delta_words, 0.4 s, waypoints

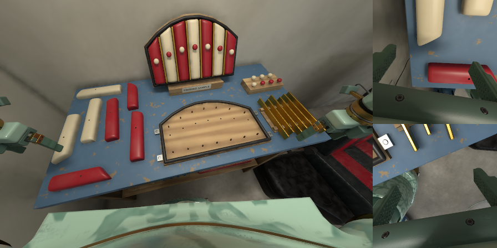R 447 377 191, 1 100 1, 100 -1 4, 110. L -472 377 148, 0 100 1, 100 0 4, 110. Base. Head -3 57. Camera 482, 0 84 54, 100 0 0

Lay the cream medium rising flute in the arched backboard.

R right 0 L left 9 down 7 away 25 ccw 3 close 34 E500501
